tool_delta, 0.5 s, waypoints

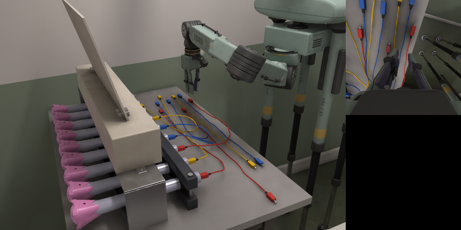R 66 507 1261, 0 100 0, 82 0 58, 23. Base. Camera 600, -2 45 89, 100 4 0

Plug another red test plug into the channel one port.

R547529530500501523500 B500500500
